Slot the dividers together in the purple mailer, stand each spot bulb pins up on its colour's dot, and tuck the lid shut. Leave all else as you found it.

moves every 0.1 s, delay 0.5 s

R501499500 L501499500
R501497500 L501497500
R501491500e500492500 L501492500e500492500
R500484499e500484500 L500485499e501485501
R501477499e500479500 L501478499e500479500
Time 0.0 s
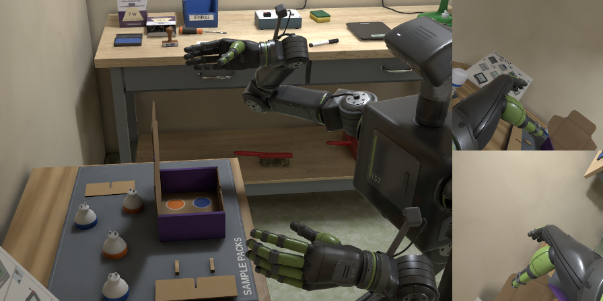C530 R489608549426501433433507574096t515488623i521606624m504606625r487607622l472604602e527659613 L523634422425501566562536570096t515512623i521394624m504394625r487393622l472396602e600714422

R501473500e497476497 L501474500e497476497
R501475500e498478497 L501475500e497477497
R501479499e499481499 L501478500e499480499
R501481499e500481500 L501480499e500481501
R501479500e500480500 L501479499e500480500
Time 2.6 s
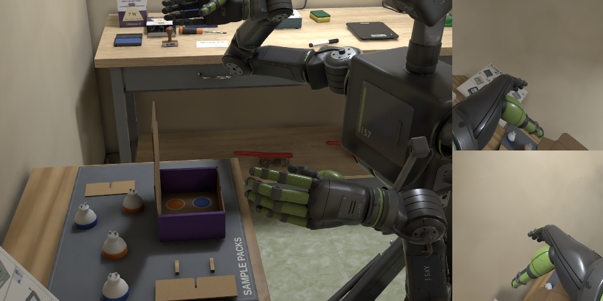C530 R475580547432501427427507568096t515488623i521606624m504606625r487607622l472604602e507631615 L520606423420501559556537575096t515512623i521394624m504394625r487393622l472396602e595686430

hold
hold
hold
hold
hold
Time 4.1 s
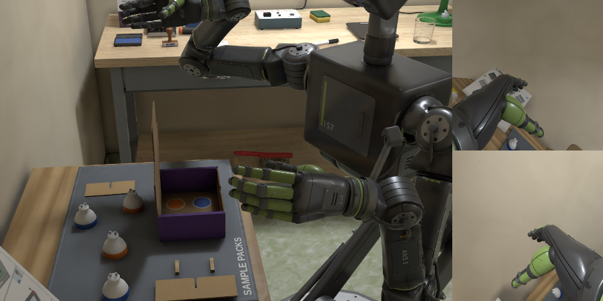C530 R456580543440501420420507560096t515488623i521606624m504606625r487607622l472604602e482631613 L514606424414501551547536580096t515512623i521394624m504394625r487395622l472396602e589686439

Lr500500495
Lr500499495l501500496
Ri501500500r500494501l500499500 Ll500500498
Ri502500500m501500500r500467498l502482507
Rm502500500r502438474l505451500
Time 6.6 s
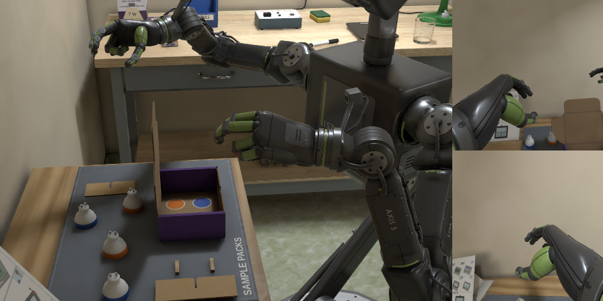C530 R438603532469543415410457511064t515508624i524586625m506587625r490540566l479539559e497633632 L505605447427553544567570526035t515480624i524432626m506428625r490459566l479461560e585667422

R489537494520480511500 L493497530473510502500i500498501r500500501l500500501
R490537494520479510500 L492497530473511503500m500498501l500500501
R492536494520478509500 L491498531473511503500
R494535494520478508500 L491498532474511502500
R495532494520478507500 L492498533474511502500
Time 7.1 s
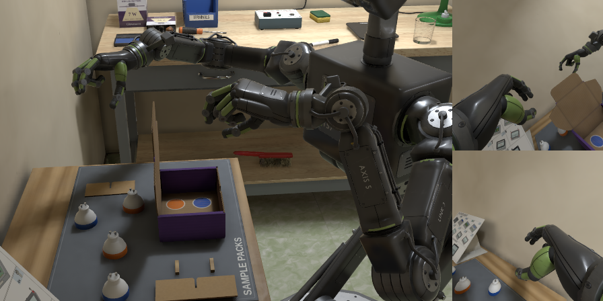C530 R428625528479568429427441466066t515506624i524587625m506587625r490540567l479539560e495635630 L499605462433572520568570478020t515471624i524437625m506435625r490459565l479461559e575652418

R495532494520477506500 L492498532476510502500
R495531495520477504500 L494499526481507501500
R496531495521478503500 L496499518487504500500
R496531494521479502500 L499498508494502500500
R497530494519481501500
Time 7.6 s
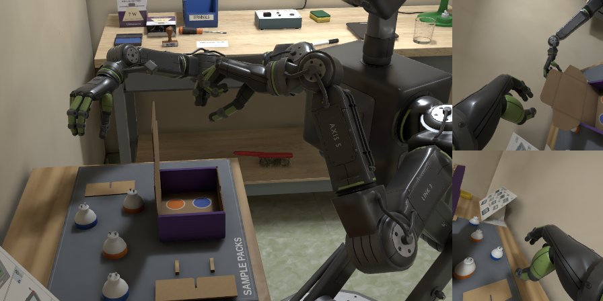C530 R423648526491589454462455419066t515506624i524587625m506587625r490540567l479539560e484643613 L493604480432573493556546431022t515472625i524435626m506435625r490459566l479461560e560634421

R499526495515486500500
R500519497510491500500
R501509500505496500500 L502499501
hold
hold
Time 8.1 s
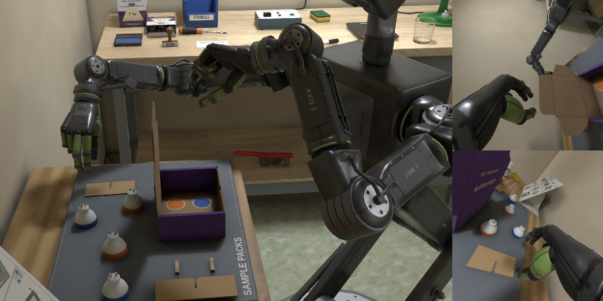C530 R420665524499599484498484401066t515506624i524587625m506587625r490540567l479539560e477642596 L490604490430569480549526417022t515472625i524435626m506435625r490459566l479461560e555626426

hold
hold
hold
R502498499 L503498499
L503498499
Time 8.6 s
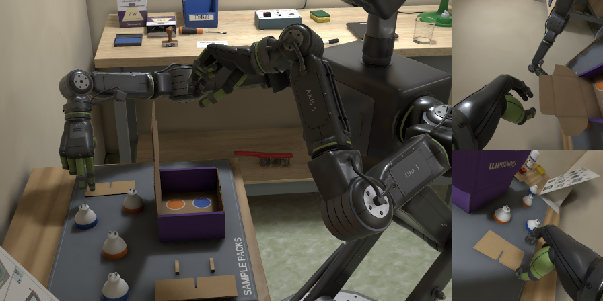C530 R420674524501600500514500401066t515506624i524587625m506587625r490540567l479539560e474640586 L490604490430569481549526417022t515472625i524435626m506435625r490459566l479461560e555626426

hold
hold
hold
R502500501
R503502503
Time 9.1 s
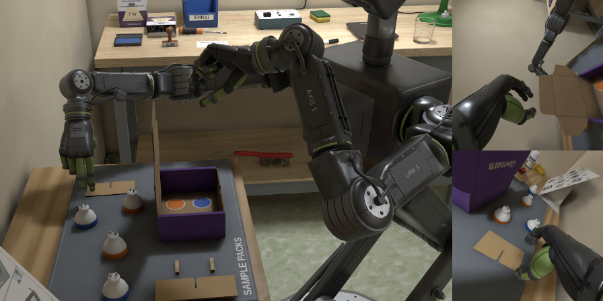C530 R420674524500600500513500401066t515506624i524587625m506587625r490540567l479539560e474640586 L490604489430569481549526417022t515472625i524435626m506435625r490459566l479461560e555626426

R503503503
R503503503
R502503502
R502503501500501500500
R502503500
R501504500
R501504500
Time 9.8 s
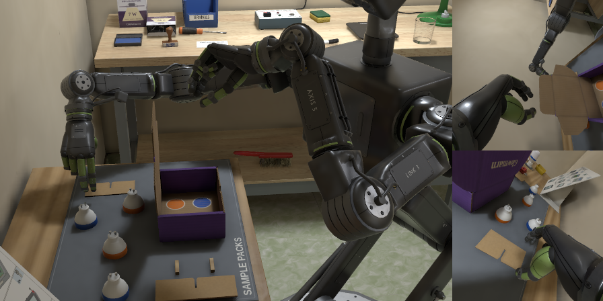C530 R420675524500600500513500401066t515506624i524587625m506587625r490540567l479539560e475641587 L490604489430569481549526417022t515472625i524435626m506435625r490459566l479461560e555626426

R502504499
R502503499
R501503499
R501503500
R502502500
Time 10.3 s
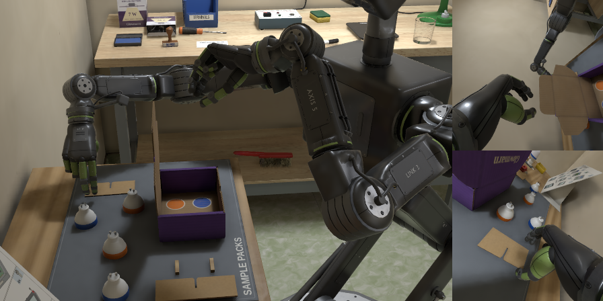C530 R420678525501600500513500401066t515506624i524587625m506587625r490540567l479539560e475642588 L490604489430569481549526417022t515472625i524435626m506435625r490459566l479461560e555626426

R502502500
R501502500
R501502500
R501502500
R501498500
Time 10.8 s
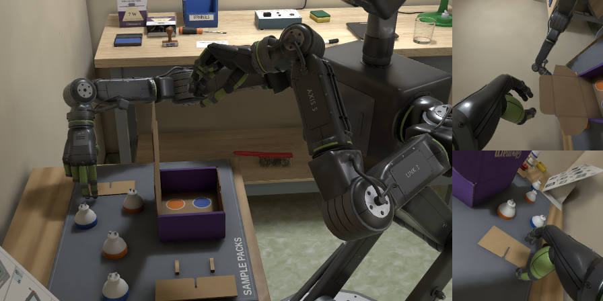C530 R420680525501600500513500401066t515506624i524587625m506587625r490540567l479539560e475643588 L490604489430569481549526417022t515472625i524435626m506435625r490459566l479461560e555626426

hold
hold
R502499500
hold
hold
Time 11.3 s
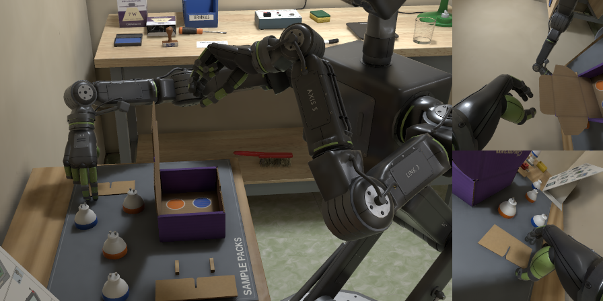C530 R420681525500600500513500401066t515506624i524587625m506587625r490540567l479539560e475644588 L490604489430569481549526417022t515472625i524435626m506435625r490459566l479461560e555626426

hold
Rt500505500i500495500m500495500
hold
Rt500505500
Rt500505500i500495500m500495500
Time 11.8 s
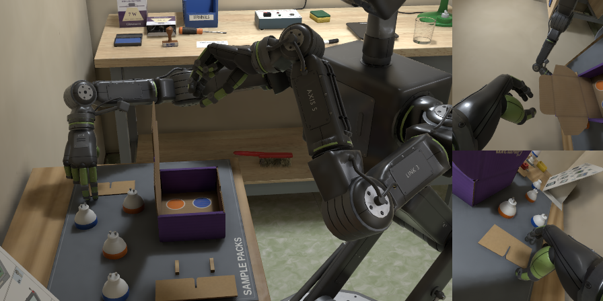C530 R420681525501600500513500401066t515506624i524587625m506587625r490540567l479539560e475644588 L490604489430569481549526417022t515472625i524435626m506435625r490459566l479461560e555626426

Rt500504500i500495500m500495500
Rt500504500i500495500m500495500
Rt500504500i500495500m500495500
Rt500504500i500495500m500495500
Rt500499500i500499500m500495500
Rt500503500i500498500m500499500r500500499
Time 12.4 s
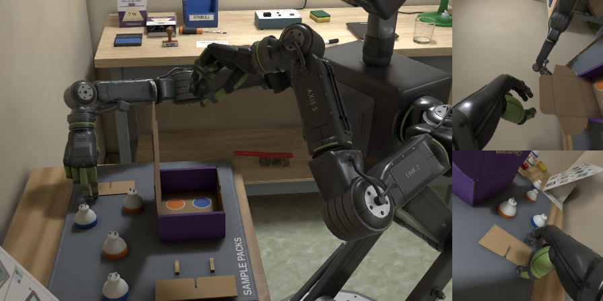C530 R420681525501600500513500401054t515513624i524580626m506582625r490540567l479539560e475644588 L490604489430569481549526417022t515472625i524435626m506435625r490459566l479461560e555626426

Rt500509499i499495499m500496499r500500497l500500498
R501499500t500509499
Rt500509499i499495499m500495499r500500497l500500497
Rt501507499i500496500m500495499r500500497
Rt501509499r500500497l501501498
Rt501510498i500495499m500494498r500500497l501501498
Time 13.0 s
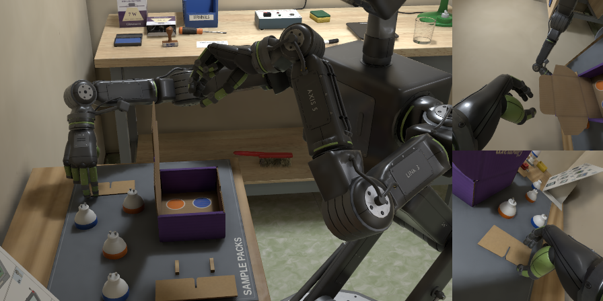C530 R420681525500600500513500401046t515514624i524576626m506576626r490540566l479539560e475644588 L490604489430569481549526417022t515472625i524435626m506435625r490459566l479461560e555626426

Rt501511498r500500497l500501498
Rt501512498i500494499m500493498l500500498
Rt501513498r500501498l500500498
R502499500 L501498501
R502496500r500501498l500501498 L498494509
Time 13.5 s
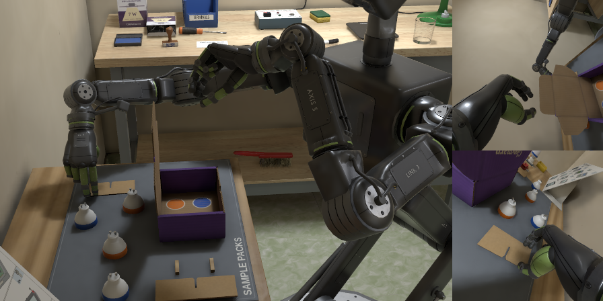C530 R420681525500600500513500401039t515519624i523572625m506574625r490540562l479539556e475644588 L490604489430569481549526417022t515472625i524435626m506435625r490459566l479461560e555626426

R504491501 L494490519501499500500
R508481504500501500500 L492492527501497498500e488476513
R514474509501503499500r499501499l500501499 L492498528500497497500e493471509
R528474519503508496500 L495508518500497499500e500480502
R541478527505514493500 L499516506
R548484530506518491500r500502499 L501512499500499501500
